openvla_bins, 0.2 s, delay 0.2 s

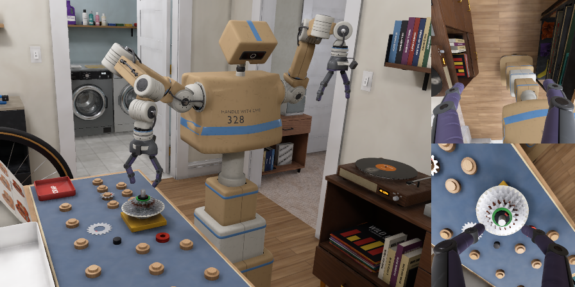R -233 123 1316, -5 95 30, 96 13 -25, 60, tips 0 -38 146, 0 38 147. L 440 -177 1511, -4 95 30, -87 11 -49, 126, tips 0 75 146, 0 -74 147. Base. Camera 1540, 5 -95 -30

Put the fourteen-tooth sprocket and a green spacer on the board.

127 143 132 128 128 128 122 128 128 128 128 128 128 128 128 128 128 128 128 255 128 128 128 128 128 128 128 128 128
